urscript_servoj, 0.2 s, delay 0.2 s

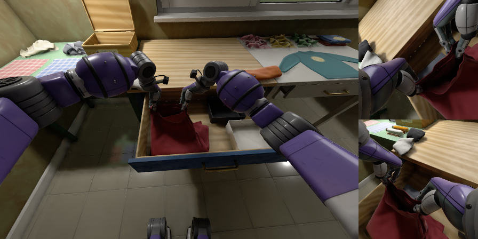R joints 87 20 -51 70 69 -75 27, 583 -14 789, -47 35 -81, 87 35 -35, 0, tips 14 38 125, 24 50 126, 3 51 126, -12 46 120. L joints 108 30 -86 79 67 -77 42, 582 115 787, -39 10 -91, -91 12 40, 0, tips 13 -38 124, 17 -53 126, 4 -55 125, -12 -47 122. Torso joints 344. Base. Head 0 53. Camera 184 0 1215, 61 0 -79, 0 -100 0
servoj([1.5190, 0.3502, -0.8827, 1.2260, 1.2053, -1.3074, 0.4734]) # right
rq_move(255) # right
set_thumb([0.014, 0.038, 0.125]) # right
set_index([0.024, 0.050, 0.126]) # right
set_middle([0.003, 0.051, 0.126]) # right
set_ring([-0.012, 0.046, 0.120]) # right
servoj([1.8875, 0.5167, -1.4992, 1.3808, 1.1781, -1.3410, 0.7416]) # left
rq_move(254) # left
set_thumb([0.013, -0.038, 0.124]) # left
set_index([0.017, -0.053, 0.126]) # left
set_middle([0.004, -0.055, 0.125]) # left
set_ring([-0.012, -0.047, 0.122]) # left
set_torso([0.344])
set_base([0.000, 0.000, 0.0000])
set_head([0.0004, 0.9189])

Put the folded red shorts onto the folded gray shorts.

servoj([1.5210, 0.2534, -0.8806, 0.9611, 1.1889, -1.1830, 0.2989]) # right
set_thumb([0.018, 0.064, 0.114]) # right
set_index([0.019, 0.036, 0.119]) # right
set_middle([0.004, 0.043, 0.122]) # right
servoj([1.8173, 0.4334, -1.5037, 1.1778, 1.1217, -1.2121, 0.6559]) # left
rq_move(255) # left
set_thumb([0.017, -0.063, 0.114]) # left
set_index([0.019, -0.037, 0.119]) # left
set_middle([0.004, -0.048, 0.122]) # left
set_ring([-0.012, -0.047, 0.121]) # left
set_base([0.000, 0.000, -0.0002])
